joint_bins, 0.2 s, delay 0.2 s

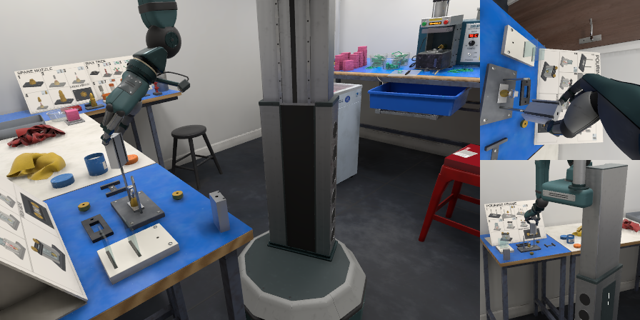R joints 21 73 107 -49 -49, 547 -208 980, 16 -55 -82, 96 27 0, 23, tips 15 20 124, 15 72 125, 6 45 62. Torso joints 965. Base. Camera 969 345 1164, -80 -46 -39, -46 88 -10

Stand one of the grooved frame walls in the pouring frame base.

128 131 127 127 129 20 128 128 128 128 128 128 128 128 128 128 128 128 128
